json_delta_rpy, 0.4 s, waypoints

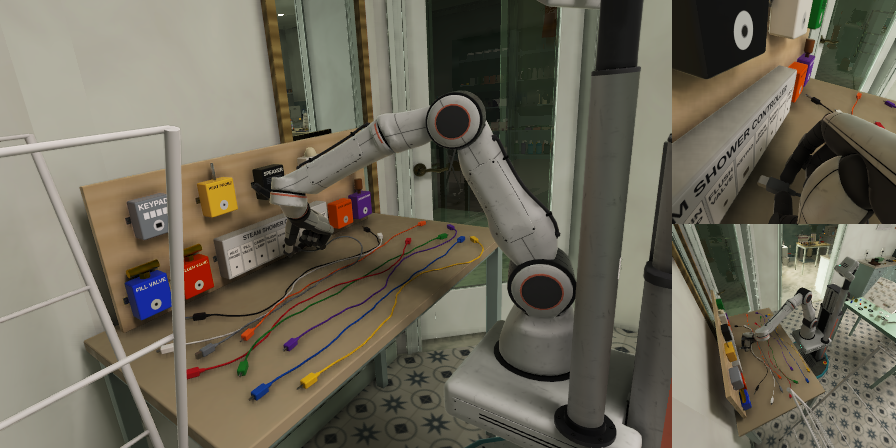R 718 43 48, 43 3 -90, 7 -100 0, 2, tips 23 50 154, 26 82 157, 9 64 89, -15 61 79, -31 60 72. Base. Camera -161 821 485, 65 -70 -30, -75 -65 -10

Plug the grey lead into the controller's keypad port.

{"arm": {"position": {"x": 21.7, "y": -0.7, "z": 0.0}, "rotation": {"roll": 0.2, "pitch": -1.0, "yaw": -3.8}, "grip": 0.00, "thumb": {"thumb_x": 2.0, "thumb_y": 10.5, "thumb_z": -3.5}, "index": {"index_x": 2.1, "index_y": -10.5, "index_z": -5.5}, "middle": {"middle_x": 0.0, "middle_y": 0.0, "middle_z": 0.4}, "ring": {"ring_x": 0.4, "ring_y": 0.1, "ring_z": 0.1}, "little": {"little_x": 0.9, "little_y": -0.4, "little_z": -0.3}}, "base": {"forward": 0.2, "left": 0.0, "turn_left": 0.0}}
